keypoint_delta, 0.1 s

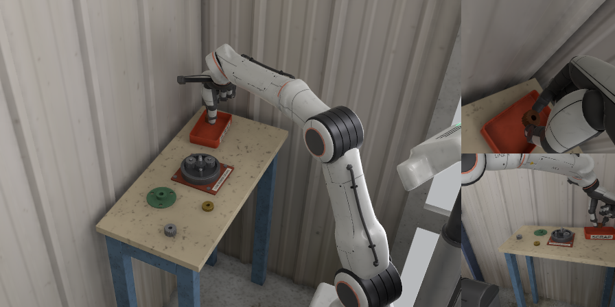R -35 1061 1431, -1 100 0, -11 0 99, 10, tips 20 45 176, 23 89 178, 9 64 89, -14 61 79, -31 59 72. Camera 1880, 1 65 76, 100 -2 0

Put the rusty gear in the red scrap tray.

R499505499500501511503501491t502515496i501485496m500499500r500500500l501500500
